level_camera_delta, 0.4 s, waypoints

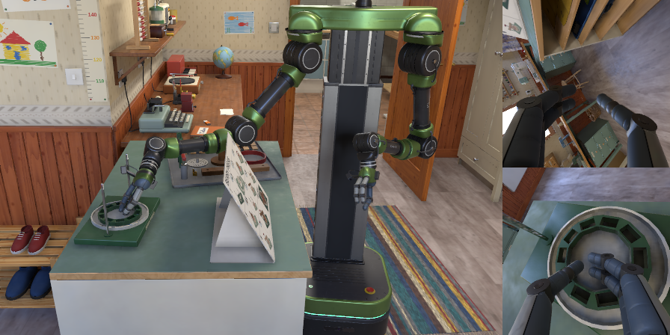R -407 738 1345, -47 77 -44, -41 25 88, 5, tips 0 -12 145, 12 11 146, -12 10 146. L 420 767 1476, -27 59 -76, 53 75 39, 30, tips 0 24 145, 12 -23 146, -12 -23 146. Base. Camera 790, 1 39 92, 100 -2 0

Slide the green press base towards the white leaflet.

R527504518500501500501t500500500i500500500m500502501 L500500500500500500501t500500500i500500500m500500500 B500500500
